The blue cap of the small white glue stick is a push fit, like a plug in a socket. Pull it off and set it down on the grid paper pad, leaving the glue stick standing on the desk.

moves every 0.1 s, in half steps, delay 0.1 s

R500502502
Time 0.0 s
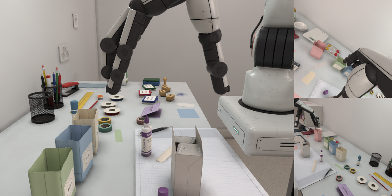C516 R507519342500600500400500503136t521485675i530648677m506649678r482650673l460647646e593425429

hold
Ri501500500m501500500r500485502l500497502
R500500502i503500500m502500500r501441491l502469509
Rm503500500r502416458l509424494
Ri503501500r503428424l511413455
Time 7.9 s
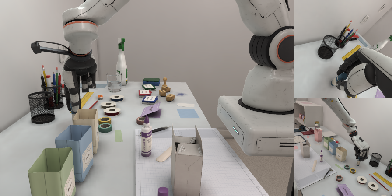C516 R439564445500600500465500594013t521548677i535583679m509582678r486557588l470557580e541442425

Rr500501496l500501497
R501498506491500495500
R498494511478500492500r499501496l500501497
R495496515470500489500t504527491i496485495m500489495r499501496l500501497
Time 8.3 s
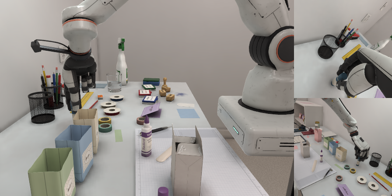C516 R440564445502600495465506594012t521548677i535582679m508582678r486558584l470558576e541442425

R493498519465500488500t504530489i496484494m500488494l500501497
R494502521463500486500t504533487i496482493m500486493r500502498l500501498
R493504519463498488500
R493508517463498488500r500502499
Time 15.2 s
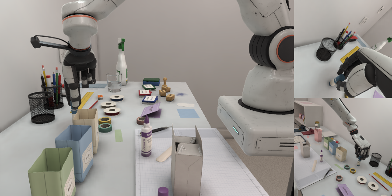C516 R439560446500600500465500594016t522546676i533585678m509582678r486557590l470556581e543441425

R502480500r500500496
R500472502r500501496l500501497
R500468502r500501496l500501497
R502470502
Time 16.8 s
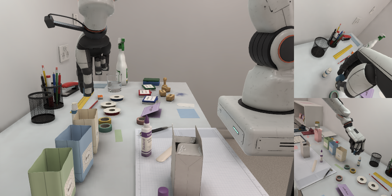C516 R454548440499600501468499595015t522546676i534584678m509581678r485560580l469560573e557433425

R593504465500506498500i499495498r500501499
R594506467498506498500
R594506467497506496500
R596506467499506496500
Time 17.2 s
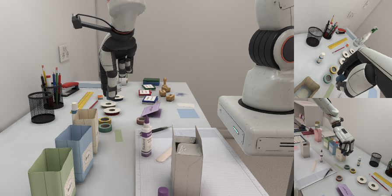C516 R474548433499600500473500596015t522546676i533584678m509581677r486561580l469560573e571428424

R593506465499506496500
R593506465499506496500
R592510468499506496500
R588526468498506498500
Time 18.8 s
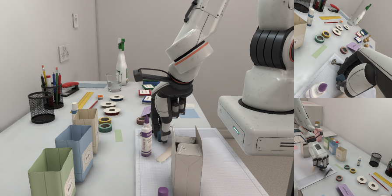C516 R511576418500600500482500598015t522547676i533584678m509581677r486561579l469560573e573428418

R500502502t500502500i500499500m500499500
Rt500499500i500501500m500501500
R500500502t500499500i499501500m500501500
R500492500t500498500i500502500m500502500
R502482500t500498500i500503500m500503500
R500468500t500494500i500506500m500508500r500499502l500499502
R500456502t500494500i500507500m500511500l500500504
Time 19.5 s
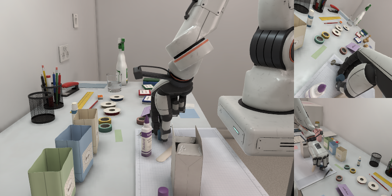C516 R511574418500600500482500598020t521544677i534587678m509584678r486561579l469560573e575428419

R500440502t500496500r500497508l500498505
R502430502i500503500r500498505l501497508
R500430500r500496506
R500436500r500498505l501500504
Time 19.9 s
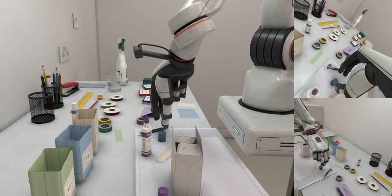C516 R511561418500600500482500598034t521539677i534594678m509594678r486558586l469557578e586425425

R500450500l501500503
R500466502r500500503
R500484502r500501502
R500496500r500501502l501499501
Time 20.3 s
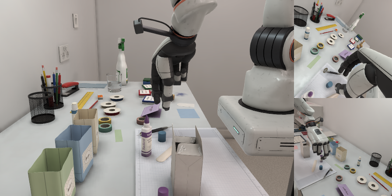C516 R512549418500600500482500598034t521538677i534594678m509595678r486556591l469556584e594425430

Rr500501502
hold
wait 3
R498504502
hold
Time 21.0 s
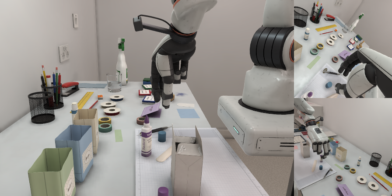C516 R511549418500600500482500598034t521538677i534594678m509595678r486557594l470555585e594425430

hold
hold
hold
hold
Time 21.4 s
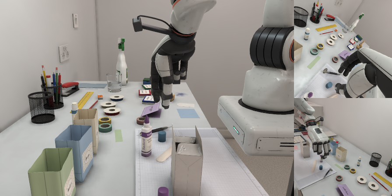C516 R511549418500600500482500598034t521538677i534594678m509595678r486557594l470555585e594425430

hold
hold
hold
hold
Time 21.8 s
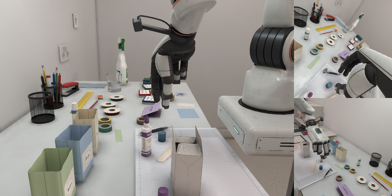C516 R511549418500600500482500598034t521538677i534594678m509595678r486557594l470555585e594425430

done
